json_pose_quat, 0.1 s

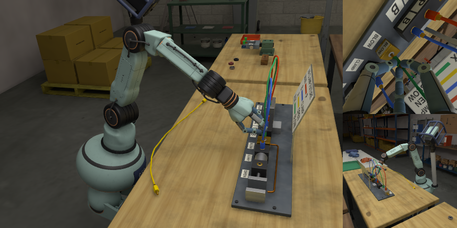R 593 -107 94, 68 18 -72, 69 18 70, 9, tips 0 -16 147, 10 4 146, -10 4 146. Base. Camera 639 -1170 706, -30 84 -46, 95 30 -8
{"arm": {"position": [0.593, -0.107, 0.094], "rotation": [0.230, 0.565, 0.734, 0.299], "gripper": 0.009, "thumb": [0.000, -0.016, 0.147], "index": [0.010, 0.004, 0.146], "middle": [-0.010, 0.004, 0.146]}, "base": [0.000, 0.000, 0.000]}

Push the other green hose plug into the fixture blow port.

{"arm": {"position": [0.593, -0.107, 0.089], "gripper": 0.000, "thumb": [0.000, -0.015, 0.147], "index": [0.001, 0.003, 0.142], "middle": [0.000, 0.003, 0.141]}}
